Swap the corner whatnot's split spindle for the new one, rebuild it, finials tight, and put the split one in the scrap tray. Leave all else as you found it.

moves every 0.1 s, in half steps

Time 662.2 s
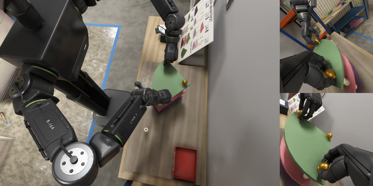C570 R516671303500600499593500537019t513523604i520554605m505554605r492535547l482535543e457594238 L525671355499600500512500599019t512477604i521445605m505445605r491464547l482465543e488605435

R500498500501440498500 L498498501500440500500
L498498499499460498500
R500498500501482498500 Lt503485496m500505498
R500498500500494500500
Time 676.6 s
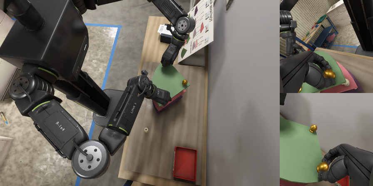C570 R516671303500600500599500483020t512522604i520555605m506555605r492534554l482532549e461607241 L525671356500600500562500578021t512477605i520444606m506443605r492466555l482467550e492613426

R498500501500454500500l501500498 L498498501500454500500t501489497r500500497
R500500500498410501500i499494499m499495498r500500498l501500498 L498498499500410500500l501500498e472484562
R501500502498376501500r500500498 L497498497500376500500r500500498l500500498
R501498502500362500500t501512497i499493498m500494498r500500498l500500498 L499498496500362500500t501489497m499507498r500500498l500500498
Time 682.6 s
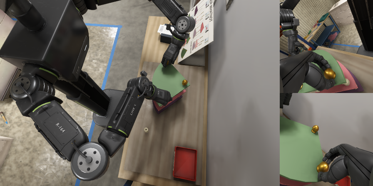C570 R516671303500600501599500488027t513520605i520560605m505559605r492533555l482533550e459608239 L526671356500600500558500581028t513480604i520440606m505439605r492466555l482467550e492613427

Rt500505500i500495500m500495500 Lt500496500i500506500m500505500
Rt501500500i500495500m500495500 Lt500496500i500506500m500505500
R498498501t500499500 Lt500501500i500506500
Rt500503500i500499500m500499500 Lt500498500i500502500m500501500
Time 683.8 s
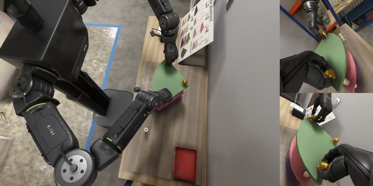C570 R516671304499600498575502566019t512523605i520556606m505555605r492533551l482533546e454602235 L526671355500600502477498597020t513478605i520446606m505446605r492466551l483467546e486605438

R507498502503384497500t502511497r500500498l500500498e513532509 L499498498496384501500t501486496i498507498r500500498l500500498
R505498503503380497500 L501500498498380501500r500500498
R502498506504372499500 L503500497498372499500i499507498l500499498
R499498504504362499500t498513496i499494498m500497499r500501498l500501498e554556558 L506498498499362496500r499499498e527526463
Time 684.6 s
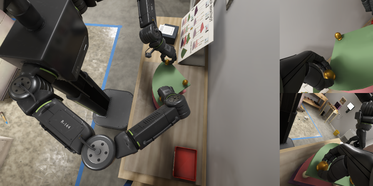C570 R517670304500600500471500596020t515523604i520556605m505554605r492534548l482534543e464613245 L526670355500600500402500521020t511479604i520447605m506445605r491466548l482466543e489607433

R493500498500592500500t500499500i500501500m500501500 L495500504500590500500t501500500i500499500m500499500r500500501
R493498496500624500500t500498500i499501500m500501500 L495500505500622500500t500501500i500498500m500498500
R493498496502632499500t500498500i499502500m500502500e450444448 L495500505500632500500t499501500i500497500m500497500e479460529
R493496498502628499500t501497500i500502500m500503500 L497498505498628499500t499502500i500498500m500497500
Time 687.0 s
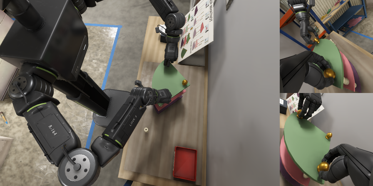C570 R516671304498600498589502545020t512523604i520555605m506555605r491534551l482533546e455604235 L525671356501600502504498600020t513476604i520444605m505444605r492466551l482467547e488609435

R502498501501374498500r500500498l500500498 L499498496496374501500r500500498
R505498503503384497500e508498508 L499498496496382501500r500500498l500499498
R505498503503382497500 L499498496496382501500m500504499r500500498
R501498504503376497500t502512497r500501498l500501498 L501498496498376499500
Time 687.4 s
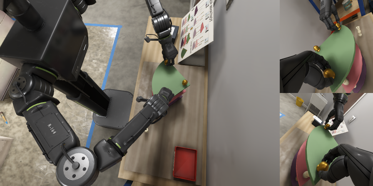C570 R516671304500600498543502590020t514522604i520555605m506554604r492534549l482533545e456602236 L525671356499600502442498581020t512476604i520444605m505444605r492466549l482466545e485602440

R499498504504366499500e544558544 L503498495497366497500r500499498l500499498
R497498505504360499500 L505498496497358497500
R497498505504384501500t498512497r500501499l500501499 L504496499496384495500
Rt498511497m500497499 L502498499499428496500t503488497i499504499
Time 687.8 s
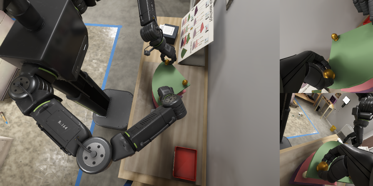C570 R516670304501600499481501598020t515522604i520555605m506554604r492535548l482534543e463610243 L525670355499600500405499531020t511477604i520445605m505444605r492465548l482465543e488606435

R498498501501500502500t499505499i499497499m500499500 L500498500499500498500t502494499i500501500m500502500
R495500497498566501500t500499500i500501500m500501500r500499500l500499500e466482460 L497500503502566499500t501500500i500499500m500499500
R495500495498614501500t500499500 L495500504502614499500t501501500i500499500
R495500495500636500500t500498500i500501500m500502500e460474453 L495502505500636500500t500501500i500498500m500498500e475466538
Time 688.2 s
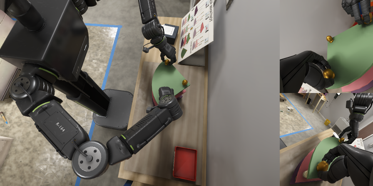C570 R516671304500600498498502600023t514521605i521557606m506556605r492534547l481534543e460609240 L525671356499600501411499546022t512478605i520444605m505442605r492465547l482465543e487606437

R495498497502636499500t501498500i500501500m500502500e461424465 L499498504498634501500t499502500i500498500m500498500
R493496498503624497500t500496500i500503500m500504500 L503496503496622499500t499504500i500496500m500497500
R492496500505612496500t499493500i499509499m500508500r500500503l501500502e488442493 L506494500495612497500t500508500i500492500m500493499r500500502l500501501
R490496503506614498500i499509499r500499503e489504491 L504494501495616497500t501507500i500492500m501493499r500501505l500502504e510556483
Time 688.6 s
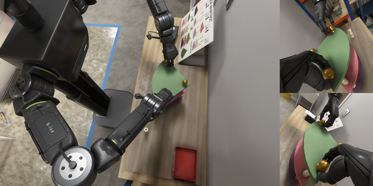C570 R516671303500600498569502572033t514516605i520563605m506561605r492534549l482533544e455597236 L525671356499600502469498595034t511483605i520437605m505437605r492465548l482465543e485602440

R495498504504628499500t499500500i499501499m500501500r500500506l501499505e504546499 L500496500496628499500t502501500i499500500m501501500r500501504l500501503
R501496502503642497500i500497500r500500504 L498498499496642501500l501502504
R506494500502648493500t499503500i500499500m500500501r500500505l500500505 L497496497496646501500t501497500i500501500m500500501r500500504l501501504
R504494499502618493500t499506500i500496501m500496501r500500503e546528545 L497496497494618502500t500494500i500504500m500503500
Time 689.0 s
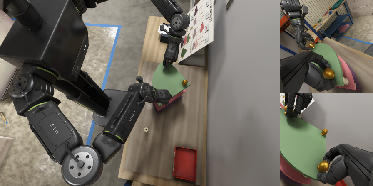C570 R516671304499600500600501506033t513517605i520563605m506562605r492533554l482533549e457604237 L526671356500600501543499590033t513483605i520438605m506437606r492466553l482468548e489611432

R502494499500574494500i500496500m500495500 L495496497496574501500i500504500m500505500
R498496501499536498500 Lt500495500
Rt500499500i500494500m500494500 Lt500495500i500504500m500505500
Rm500495500 Li500504500m500505500
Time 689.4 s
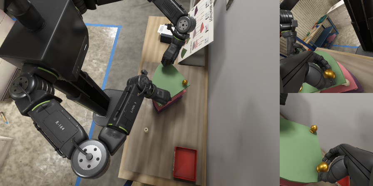C570 R516670304500600500599500483025t512520605i520559605m506556605r492533556l482533550e461606241 L526671356500600500562501579023t512478605i520442605m506442606r492466555l482468550e492613426

Rt500499500i500495500m500495500 Lt500500499m500501500
Ri500494500m499500500 Li500504500
Ri500496500 Lt501494499i500501500m500503499
Rt501506499i500498499m500497499l500500499 Lt501489498i500502499m500505498r500500499l500499499
Rt501510498i499496498m500494498r500500498l500500498 Lt501488498m500506498r500500497l500500498
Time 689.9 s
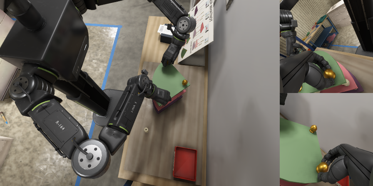C570 R516670304500600500598500483022t512519605i520554606m505554606r492533556l482533550e461606241 L526671356500600500562500579021t512477605i520444605m506443606r492466555l482467550e492613426

Rt501507499i499497499m500496499 L496498501i499503499
Rr500500497l501500498 L494498502t501491498l501500498
Rt501507499i499496499m500496499l501500498 Li499504499r500500498l501500498
Rt501508498m500496498r500500498 Lt501490497r500500498
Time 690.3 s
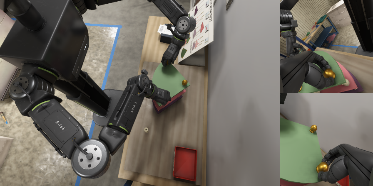C570 R516670304500600500599500483021t512521605i520554606m505553605r492533553l482533548e461606241 L525670356500600500562500579020t512477605i520444605m506444606r492466552l483467547e492613426

Rr500500498l500500498
Rr500500498l500500498 Lr500500498l500500498
Rr500500498 Lr500500498
R498498499499486498500 L496498501500488500500t501488497i500505499m499507498r500500498
R500498500500444500500i500496499r500501498l500501498 L496498499500446500500t501487497l500499499
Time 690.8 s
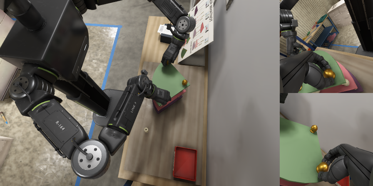C570 R516670304500600500599500484020t512521604i520554605m505553605r492533550l482533545e461606241 L525671356500600500561500579020t512477604i520444605m506444606r492466549l483467545e492613426

R500498500498400501500 L495498497502402499500r499499499e470482564
R499500502500370500500 L495498497502372499500i499504499l500499499
R499498504500362500500t499509498m500496499r499501499l500501499 L496498495499362498500r500499499e467450566
R501498504501368498500t499510498i499495499m500495499 L498498494498368499500
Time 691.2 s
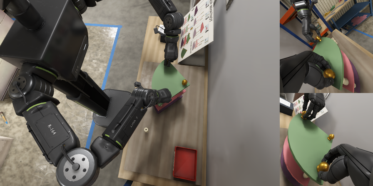C570 R516671304498600498586503551020t513521604i520554605m505553605r492535548l482535543e455602235 L525671356500600503497497600020t512476605i520445605m505444606r492465548l482466544e487609437

R505496503503378497500t500511497i499494498m500494498 L498498494496378499500
R505498503503384497500t501510498r500501499 L499498496496382499500e492486515
R503498503503378497500 L499498496496378499500r499499499l500499499e499512504
R499498504504368499500t499511497r500501499 L501498496498368499500
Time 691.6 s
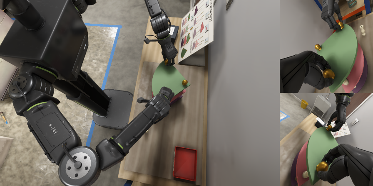C570 R517671304500600497536502593020t515521604i520554605m505552605r491535547l482535543e456603236 L525671356499600502436498577019t510476604i520445605m505443606r492465547l482466543e485604440

R495496505504358501500 L503498497497358497500
R495496504504366501500 L503496497497364497500t505488497m500508497r500499500e534522443
R497496503504404501500 L501496498499404496500
R496496501502462501500t498508498i499496499m500497499 L500496500499460496500t503491498i499503499m500505498
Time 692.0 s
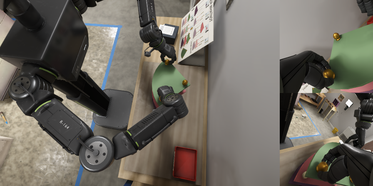C570 R516671305501600500472500596020t514521604i520554605m505552605r491536547l482535543e463611244 L526670355499600500402499522020t511477605i520445605m505444606r492464547l482465543e488608434

R495498497500536500500t500502500i500499500m500499500 L497498503499534498500t500498500i500501500m500501500
R495498495500592500500t500499500i500501500m500501500e454478447 L495498505502592499500t499500500i500499500m500499500r500501500e476482546
R495498495500628500500i500502500m500502500 L493498506502628501500t499501500i500498500m500498500
R495498495502638499500t501498500i500502500e461466457 L495498505500638500500t499501500i500498500m500497500e481456528
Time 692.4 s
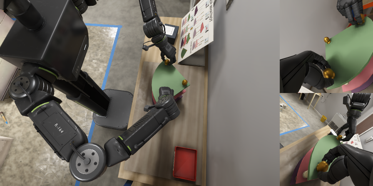C570 R516671304500600498517502598023t514520604i521557605m505554605r491536547l482535543e459609239 L525671356498600502422498563023t511478605i520442605m505442606r492465547l482465543e486606439

R493496496504632499500t501497500i500502500m500502500e467428470 L499496502498632499500t499503500i500498500m500497500e489468513
R491496498506622498500t500493500i500507500m500509500r500500501l500500501e476448480 L504494501495620497500t500507500i500494500m500494500r500500501l500501501
R490496503506618498500t499494500i499509500m500511500r500499504l500499503e486488487 L506494500496618499500t501508500i500491500m501493499r500502503l500501503
R493496504504628499500t498497500i499508499m500510499r500499503l500499502e497534497 L502494501496628499500i500493500m501495499r500501505l501502504e514522482
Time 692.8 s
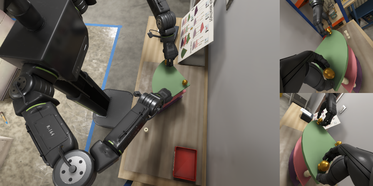C570 R515671303499600498570502571035t514515604i521563606m505562605r491535548l482535544e454601234 L525671357500600502471498596034t510483605i520437605m505436606r492465548l482466544e485603440

R499496504503640497500t499503500i499499500m500500499r500499505l500498504 L499496498496640501500t502499499i500502500m501502499l500501505
R504494501501648496500t499504500i500496500m500496500r500499504l500500503e539542537 L497496497494648502500i500505500m500505500r500500502l500500503e542556420
R506492500502630493500t499506500m500496500r500499505l501499504e551520550 L496496495494630502500t501493500r500500504l500500504
R504494499500590494500t499505500i500495500m500496501e546496545 L495496497496588501500i500505500m500505500
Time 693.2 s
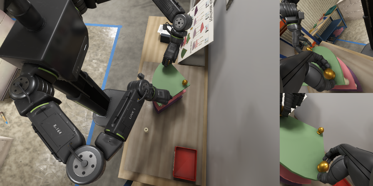C570 R515671304499600500600501504032t513517604i520562605m505562605r492534554l482533548e458608238 L526670356500600501545499589031t512482604i520438605m505438605r492466553l482467548e491610430

Rt500504500i500495500m500496500 L494498500498546501500i500505500m500505500
Rt500503500i500495500m500496500l500500501 Lt500496500i500505500m500505500
Rt500504500i500495500m500495500 L494496500t500495500i500505500m500505500
Rt500504500i500495500m500495500 Lt500495500i500505500m500499500
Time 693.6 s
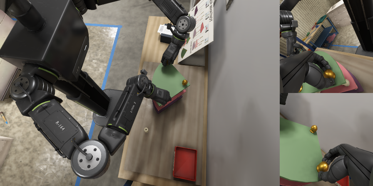C570 R516670304501600500599499483023t512521604i520557606m505557605r492534556l482533550e461606241 L525670356500600499562500578022t512478605i520444605m505443606r492466555l482467550e492612426

Rt500504500i500499500 Lt500500499i500505500m500499500
Rt500502499i500498499m500499499 Lt500496499i500501500m500502499
R498500501500496500500t501507498i499496499m500498499r500500499l500500499 L498500501500494500500t501491498i499503499m500505499r500500499l500500499
R498500501500458500500t501511497i499494498m500496498r500500497l501500498 L498500499500458500500t501492498i499502499r500500497l501500498
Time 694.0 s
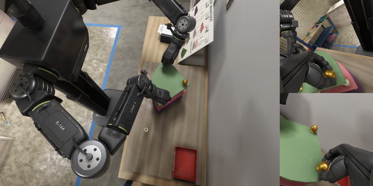C570 R516670304501600500599499485021t513522604i520556605m505556605r492534555l482533550e461606241 L525670356500600500561500579020t513477605i520445606m505443605r492466555l482467550e492612426

R500498500500414500500t501512497i499493498e465482464 L497500497502414499500t501491498i499503499e476486555
R500498500498380501500t501512497m500495498l501500498 L496500495502380499500t501490498i499504499m500504499l501500498
R501498502500366500500r500500498l501500498 L496498495500366500500t501489497i499505498m500505498r500500498l500500498
R502498501500368500500r500500498e484474488 L498498494498368499500t501488497i499506498r500500498l500500498e472446547
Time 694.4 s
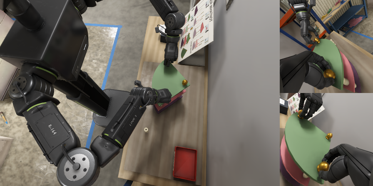C570 R516671304499600498589502545020t512523604i520556605m505555605r492534552l483533547e455603235 L525670356500600502503498600020t513477605i520445605m506444605r492466552l482467547e488609436

R504498501501376498500r500500498l500500498e501480502 L500498494496376499500t501486496m499506498r500500498l500500498
R506498500503384497500 L498498494496384499500r500500498l500500498e490458515
R505498503503384497500r500500498l500500498 L498498494496382501500r500500498
R503498503504376499500 L502498493496378501500r500500498l500499498
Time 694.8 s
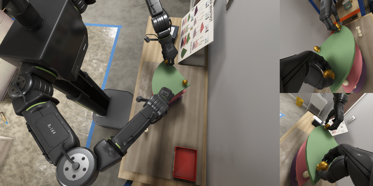C570 R516670304500600498544502590020t515522604i520555605m505554604r492533550l482533545e455602236 L525670356499600502442498581019t511476604i520446605m505444605r492466550l482467545e485601439

R499498504504366499500 L505498495498366499500
R499498504504358501500t498512497m500497500r500501498l500501499 L507498496499358496500
R498498507504384501500 L508496500498384494500r500499499l500499499e531520448
R497498505t498511497m500498499 L504496501498428494500t503488497i499504499m500505498
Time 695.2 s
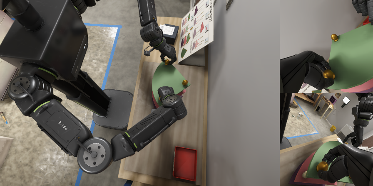C570 R517670304501600500481501598020t515522604i520555605m506554605r492534549l482534544e463612243 L525670355499600500405499531019t511477604i520446605m505444605r492466549l482466544e488606434

R497498503500498500500t499505499i500498500m500499499r500499500e503500503 L501498502499498496500t502494499i500502500m500502500
R494500500498566501500t500499500i500501500m500500499r500499501l500499501e468480461 L497500503500566500500t501500500i500499500m500499500r500501501l500501501
R493500498498610501500m500501500 L495502505502610501500t501501500
R493500496500630500500t500498500i500501500m500502500 L496502507501630502500t500501500i500497500m500498500
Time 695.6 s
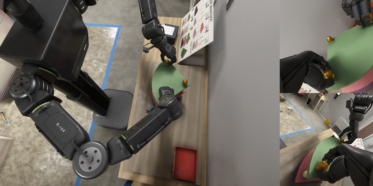C570 R517671304500600498507502600023t514521604i521557605m506555604r492533549l482533545e460610240 L525671355499600501416498554022t512479605i520445605m504443605r492467549l482466545e487604437

R493498498502630499500t500498500i500502500m500503500e457438458 L498500507500630500500t499502500i500497500m500498500e484480523
R492496500504622499500t500496500i500504500m500504500 L502496506498622499500t499504500i500496500m500496500e495484505
R490496503504614499500t499493500i499508500m500508501r500500502l500500501e481462485 L505494503495616497500t500508500i500491500m500492500r500500503l500500501
R491496505504618499500r500501504l500500503e489514489 L505494503495620497500t501506500i500491500m501492499
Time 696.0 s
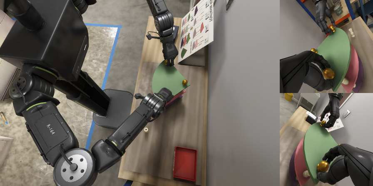C570 R516671303500600498562502578030t514518604i521561605m506559605r492533550l482533545e455600235 L525671356499600502461497592031t511482605i520440605m504438606r492467549l482467545e485601440

R495498504504632499500t499500500i499500500m500501501 L502496499496632499500t501500500i500499500m501501500l501502503
R502496501503644495500 L499496496496642499500t501498500r500500502
R506494500502648493500t499503500i500499500m500499500r500500503l501500503e545536541 L496496495494648502500t501496500i500501500m500501500r500499504l501500504
R506492500502618493500t499506500i500495500m500495500e551508550 L495496497494618502500t501493500i500504500m500503500l500499503
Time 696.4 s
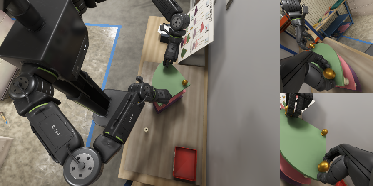C570 R516671304499600500600501507032t513517604i520563606m506561605r492534554l482533549e456607236 L526670356500600501543499591033t512482605i520437605m505437605r492466554l483468549e490610432

R502494499500576494500i500495500m500494500e541490542 L495496497496574501500i500505500m500505500
R498496501i500494500 L494498500498534501500i500505500m500505500
Rt500499500i500494500m500494500 Lt500495500i500505500m500505500
Rt500499500i500494500m500494500 Lt500500499i500505500m500505500
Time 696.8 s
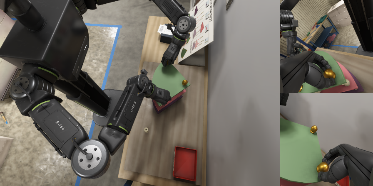C570 R516670304501600500599499483023t512520605i520556606m506556606r492534555l483533550e461606241 L526670356500600499562501579023t513478605i520443605m505442605r492466556l482467550e492612426

Ri500494500m500499500 Li500505500m500505500
Rt500502500i500498500m500498499 L498500501502500499500t500496499i500501500m500501499
Rt501507499i500497499m499496498r500500499 Lt500490498i499501499m500502498r500500499l500500499
Rt501511498i499495498m499493498r500500498l500500498 Lt501485497i499503499m500503498r500500497l500500498
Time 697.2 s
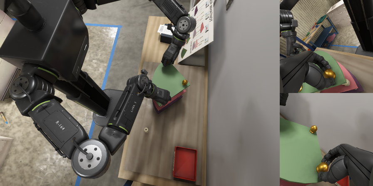C570 R516670304501600500599499483021t512520605i520554606m505554606r492534555l483533550e461606241 L526670356500600500562500578021t513477604i520444605m505443605r492466555l482467550e493612425

R496500501501486502500t501512497i499494497m499493497 L498498501500486500500t501485496i499505498m500505498l501500498
R498500501501446502500t501508498i499495498m500495498r500500497 L497498497500444500500i499506498m500506498l501500498
R500500500498402501500l501500498 L496498495500402500500t501488497r499500498l501500498
R499500502498370501500r500500498 L498498494501372498500r499500498l500500498
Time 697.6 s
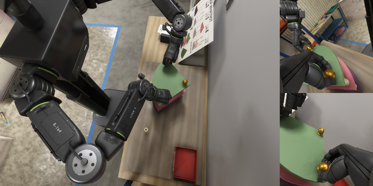C570 R516670304499600499599501515020t513521604i520554605m505553605r492534552l483533547e458605238 L526670356500600501534499594020t513476605i520444605m506444605r492466552l483467547e490611430

R499498502500362500500t500509498r500500498l500500498e473456478 L498498494499362498500r500500498l500500498e467454561
R501498502502368499500t500510498i499494499m500494498r500500498l500500498 L500498494498368499500
R504496501503380497500t501511497i499493498m500492497r500500498 L501498496496378499500t500487496r500500498l500500498
R504496501503384497500t502510498r500500498l500500498 L501498496496382501500e494470508
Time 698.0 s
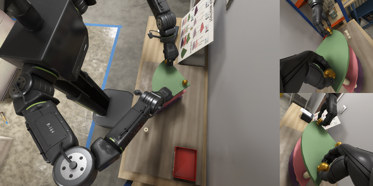C570 R516671304499600498570502571020t512522604i520554605m505554606r492534550l482533546e455599236 L526671356500600502471498596020t513477605i520445605m506445605r492466550l482467545e486603439

R502498501503380497500r499500498 L501498496496380501500
R501498502504372499500t499511497l500501498 L505498495498372499500m499504499r500499498l500499499
R499498502504362499500 L507498496497362497500
R497496503504366501500t497512497i499495499m500495498r500501499 L508496500498366494500e533526447
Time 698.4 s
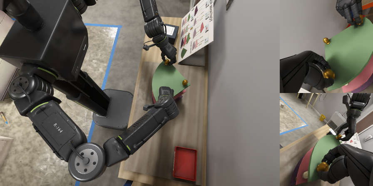C570 R516670304501600498501502600020t514521604i520553605m505552605r491534548l482534543e459608239 L526670355498600501413498548020t511477604i520445604m505444605r492465548l482466544e486604438

R497496503504400501500 L506496500498400494500
R498498501502454501500t498509498i499496499m500496499l500501500 L502498501499454496500t503490498i500502500m500503499r500499499l500499499
R497498497500528500500t500502500i500499500m500499500l500501500e484492482 L499500502499528498500t501497500i500501500m500501500r500500499l500499500
R495500495498586501500t500499500i500500499m500501500r500499501l500499500 L493500504500586500500t501501500i500499500m500499500r500501500l500500501
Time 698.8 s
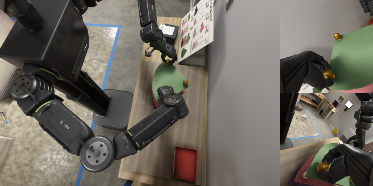C570 R516670305500600500480500598021t514520604i520554606m505553606r492534548l482535543e463612244 L526670355500600499405500530021t511478605i520445605m505444605r492465547l482465543e489606434

R495500495498620499500t500498500i500501500l500499500 L493500506502620501500t500501500i500498500r500501501l500501501
R495500495500632500500t500497500i500501499m500501499e450442448 L496500507500630500500t499501500i500498500m500498500e478462531
R496498495501628498500t500497500i499501500m500501499 L499498504499628498500t500503500i500498500m500498500
R493496498504620499500t500494500i499506499m500508499r500500501l501500501e476440482 L503496503498620499500t500507500i500494500m500494500r500500501l501500501e501494502
